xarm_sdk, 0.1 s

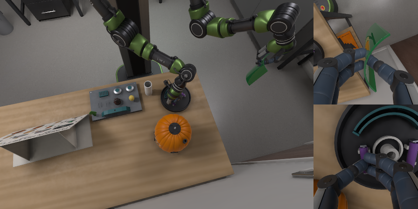R 502 137 48, 0 0 -100, -51 86 0, 0, tips 0 -5 144, 12 5 145, -12 5 147. L 504 540 298, -2 -4 -100, 50 86 -5, 0, tips 0 7 146, 12 -7 146, -12 -7 146. Base. Camera 840 -45 959, -35 9 -93, 23 97 1
right.set_servo_cartesian([501.6, 136.8, 47.7, -180.0, 0.2, -149.2])
right.set_gripper_position(0)
right.move_thumb(0.0, -5.5, 144.0)
right.move_index(11.5, 5.5, 145.4)
right.move_middle(-11.5, 5.3, 146.6)
left.set_servo_cartesian([503.5, 539.8, 297.8, -177.1, 0.2, 149.9])
left.set_gripper_position(0)
left.move_thumb(0.0, 7.3, 145.7)
left.move_index(11.5, -6.9, 146.2)
left.move_middle(-11.5, -7.3, 146.4)
base.move(0.0, 0.0, 0.0)

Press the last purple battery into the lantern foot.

right.set_servo_cartesian([498.9, 116.1, 72.6, -180.0, 0.0, -149.3])
right.set_gripper_position(216)
right.move_thumb(0.0, -28.4, 145.1)
right.move_index(11.5, 26.4, 146.4)
right.move_middle(-11.5, 26.5, 146.5)
left.set_servo_cartesian([504.4, 540.1, 297.9, -177.1, 0.2, 149.9])
left.move_thumb(0.0, -0.2, 142.3)
left.move_index(11.5, -0.4, 143.1)
left.move_middle(-11.5, -1.0, 144.0)
base.move(0.0, -0.1, 0.0)
